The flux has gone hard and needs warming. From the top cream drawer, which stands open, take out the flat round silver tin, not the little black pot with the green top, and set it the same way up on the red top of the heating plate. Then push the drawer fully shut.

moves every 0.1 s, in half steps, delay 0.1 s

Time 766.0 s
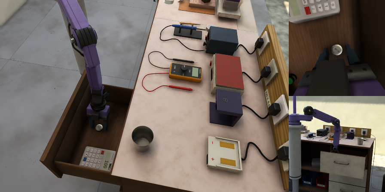C554 R456726372494595469402500519057e458604391

hold
hold
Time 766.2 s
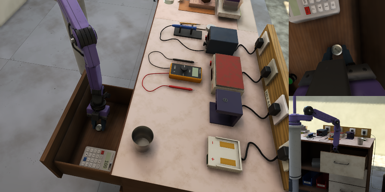C554 R456726372494595469402500519035e458604391

R500500500500500500494
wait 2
R501482497502500499500
R501460497
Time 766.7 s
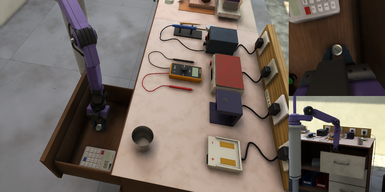C554 R456726372494595470402500519035e458604391

R501434497502500499500
R506410498501500497500
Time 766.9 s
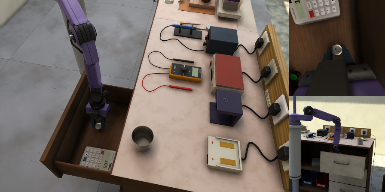C554 R456720372495595470402500519035e459600390

R509398501503500495500
R508394504503500495500
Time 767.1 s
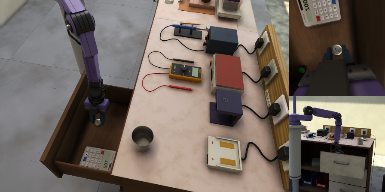C554 R457709371496596471402502518035e459590388

R510392505504498494500
R511394507508498493500
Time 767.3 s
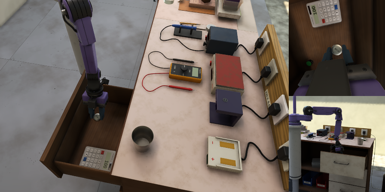C554 R458697372498596472402504518035e459578388

R513394506510498492500
R516396505511498490500
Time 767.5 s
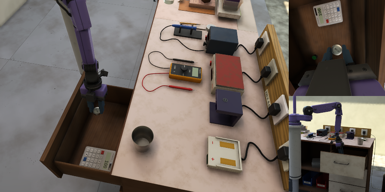C554 R459685373501597475402506518035e458565389

R530400509513494489500
R545404515512490492500
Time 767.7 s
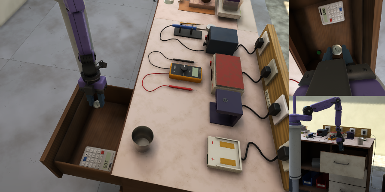C554 R462673373506598479402509517035e455553392

R564418521509486495500
R582434526507482496500
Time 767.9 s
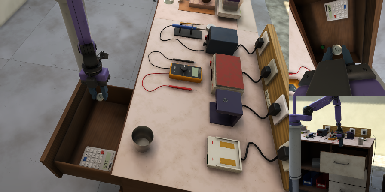C554 R467663375509598483401511513035e453543396

R594450528503478497500
R600462528499476498500
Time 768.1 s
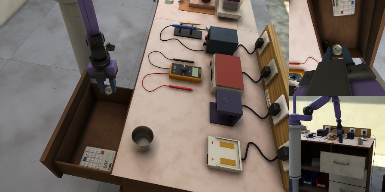C554 R477656378512598486401513506035e456537401

R602474529497476499500
R605480531496476499500
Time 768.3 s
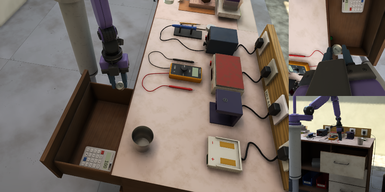C554 R488652381513598487401513496035e463534406

R607484530494476500500
R605484531494476500500
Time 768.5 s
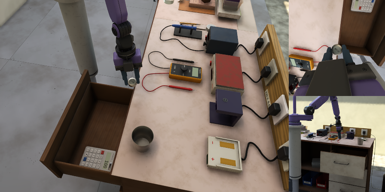C554 R500650384515598486402513486035e471533410

R602484529494476500500
R602484529494478500500
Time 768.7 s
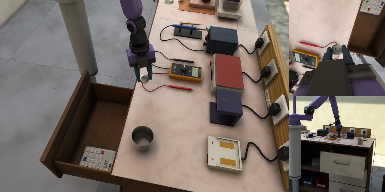C554 R512649388516598485403512477035e479532415

R603486531494478500500
R603484531494476500500
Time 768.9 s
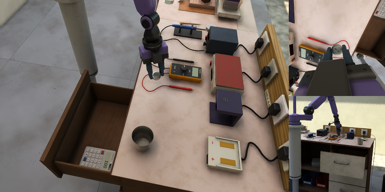C554 R523647391517597484406511469035e485533419

R603484531494476500500
R603484531494476500500
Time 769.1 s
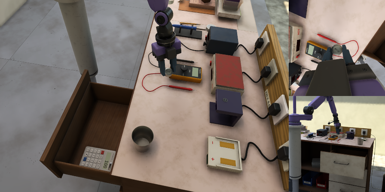C554 R535645394518597484409510460035e490534424

R603484531494476500500
R603484531494476500500
